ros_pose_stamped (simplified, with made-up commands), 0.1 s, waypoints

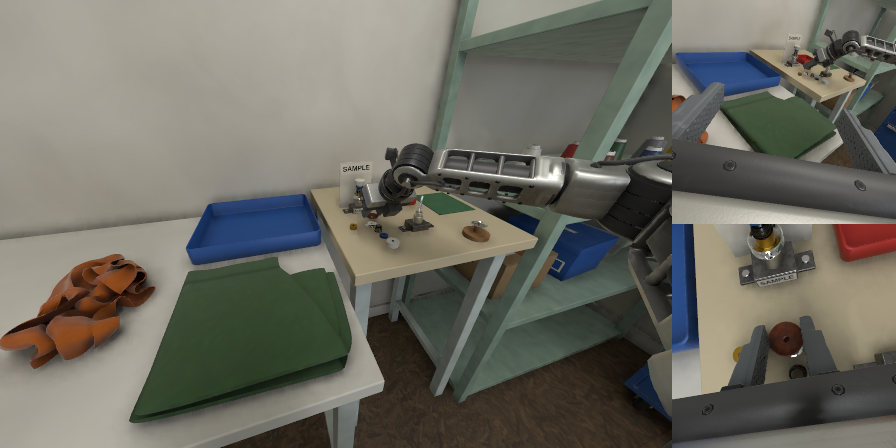R 584 -314 40, 67 -5 -74, -7 -100 0, 31. L 290 257 183, 64 -76 -7, -76 -65 2, 110. Base. Camera 125 -33 299, 81 -32 -49, -36 -93 0
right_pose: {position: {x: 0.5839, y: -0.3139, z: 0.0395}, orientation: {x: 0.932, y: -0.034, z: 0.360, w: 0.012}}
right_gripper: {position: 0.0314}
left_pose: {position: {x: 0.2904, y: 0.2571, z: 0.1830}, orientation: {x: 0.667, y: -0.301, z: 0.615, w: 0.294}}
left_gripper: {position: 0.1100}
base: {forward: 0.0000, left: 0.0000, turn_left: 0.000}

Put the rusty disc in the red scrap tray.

right_pose: {position: {x: 0.5839, y: -0.3137, z: 0.0741}, orientation: {x: 0.932, y: -0.034, z: 0.360, w: 0.013}}
right_gripper: {position: 0.0002}
left_pose: {position: {x: 0.2897, y: 0.2579, z: 0.1831}, orientation: {x: 0.667, y: -0.301, z: 0.615, w: 0.294}}
base: {forward: 0.0005, left: 0.0004, turn_left: 0.000}
